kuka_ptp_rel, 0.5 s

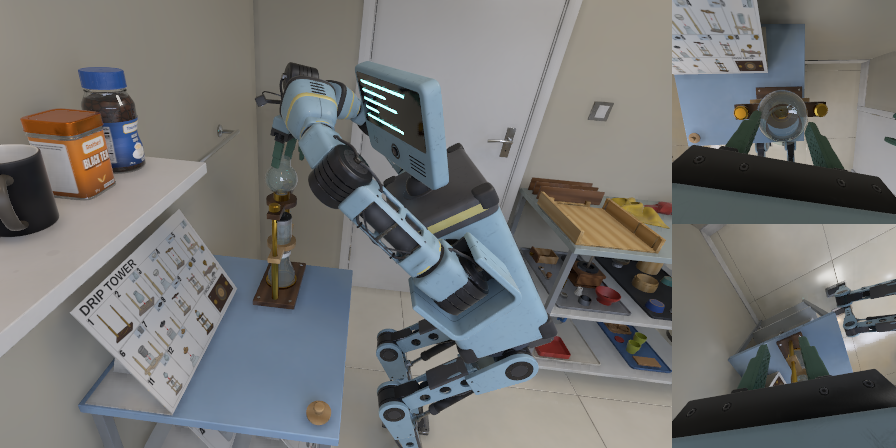R joints 166 48 -99 95 -60 109 -27, 478 -277 351, 0 -1 -100, -97 22 0, 41. L joints 162 0 -82 60 109 -105 51, 518 -40 422, 22 -6 -97, -25 -97 0, 62. Torso joints 272. Base. Camera 324 891 754, 4 -88 -48, -99 -8 7

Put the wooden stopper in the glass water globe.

R: PTP_REL {A1 0.11, A2 0.01, A3 0.05, A4 0.04, A5 0.06, A6 0.07, A7 0.06}
L: PTP_REL {A1 2.42, A2 0.19, A3 -0.89, A4 -0.96, A5 2.32, A6 -0.69, A7 -0.66}
L: GRIP(62.8)
